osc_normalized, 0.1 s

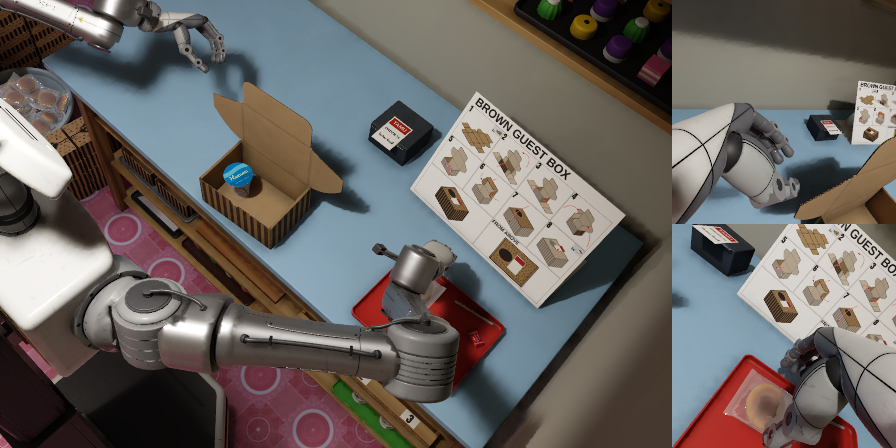R 640 -396 875, -1 0 -100, 100 1 -1, 80, tips 11 3 134, 24 99 135, 6 99 135, -12 100 132. L 621 242 1063, 0 -71 -71, -100 0 1, 27, tips 15 -29 134, 25 -72 135, 6 -73 135, -11 -73 131. Base. Camera -54 -621 2213, 42 29 -86, 67 -74 8

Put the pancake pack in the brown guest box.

[-0.002, -0.001, -0.070, -0.002, 0.006, 0.001, -0.58, 0.000, 0.000, 0.000, 0.000, 0.000, 0.000, 0.000, 0.000, 0.000, 0.000, 0.000, 0.000, 0.000, 0.000, 0.000, 0.000, 0.000, 0.000, 0.47, 0.000, 0.000, 0.000, 0.000, 0.000, 0.000, 0.000, 0.000, 0.000, 0.000, 0.000, 0.000, 0.000, 0.000, 0.000]
